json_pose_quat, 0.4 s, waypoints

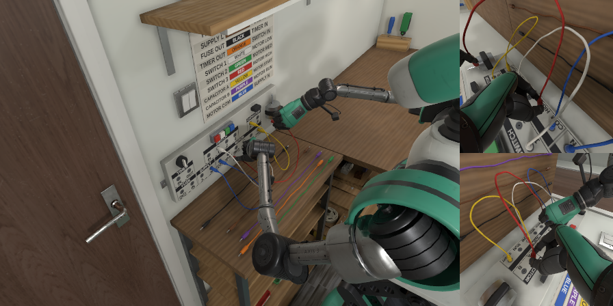R 571 -196 194, 83 -15 -53, -2 95 -30, 0, tips 14 36 124, 16 59 126, 7 44 66, -10 42 58, -21 41 53. L 620 -23 113, 82 20 -54, -2 95 32, 0, tips 14 -36 125, 16 -58 127, 6 -44 66, -10 -42 58, -21 -41 53. Base. Camera 26 596 831, 56 -54 -63, -74 -66 -9
{"right": {"position": [0.571, -0.196, 0.194], "rotation": [0.467, -0.082, 0.871, -0.131], "gripper": 0.000, "thumb": [0.014, 0.036, 0.124], "index": [0.016, 0.059, 0.126], "middle": [0.007, 0.044, 0.066], "ring": [-0.010, 0.042, 0.058], "little": [-0.021, 0.041, 0.053]}, "left": {"position": [0.620, -0.023, 0.113], "rotation": [0.459, 0.065, 0.874, 0.149], "gripper": 0.000, "thumb": [0.014, -0.036, 0.125], "index": [0.016, -0.058, 0.127], "middle": [0.006, -0.044, 0.066], "ring": [-0.010, -0.042, 0.058], "little": [-0.021, -0.041, 0.053]}, "base": [0.000, 0.000, 0.000]}

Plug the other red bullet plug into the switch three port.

{"right": {"thumb": [0.015, 0.042, 0.122], "index": [0.017, 0.052, 0.124]}, "left": {"position": [0.634, -0.025, 0.113], "rotation": [0.459, 0.070, 0.873, 0.146], "thumb": [0.016, -0.045, 0.122], "index": [0.017, -0.048, 0.124], "ring": [-0.010, -0.042, 0.057]}}
